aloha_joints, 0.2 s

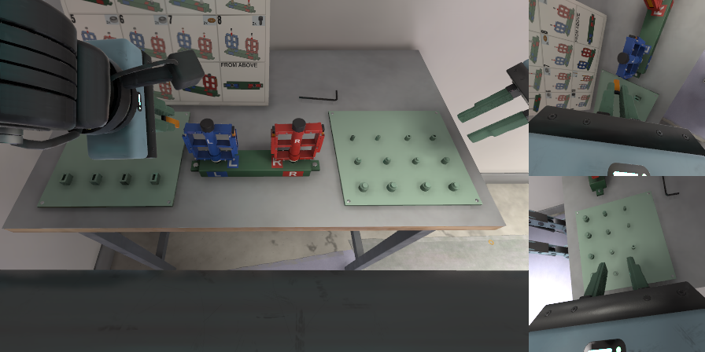R joints 118 73 -94 91 -53 76 -79, 493 -369 95, 0 62 -79, 100 1 0, 36. L joints 127 44 -85 140 -113 92 6, 438 141 171, 56 -6 -83, -83 -3 -56, 11. Torso joints 382. Base. Head 0 60. Camera 190 0 441, 50 0 -87, 0 -100 0
[2.215, 0.772, -1.490, 2.441, -1.964, 1.597, 0.096, 0.10, 2.062, 1.279, -1.638, 1.589, -0.926, 1.320, -1.380, 0.33, 0.382, 0.000, 0.000, 0.000, 0.001, 1.049]

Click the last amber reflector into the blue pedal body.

[2.197, 0.778, -1.497, 2.436, -1.988, 1.573, 0.077, 0.00, 2.062, 1.279, -1.638, 1.589, -0.926, 1.320, -1.380, 0.33, 0.382, 0.000, 0.000, 0.000, 0.003, 1.048]
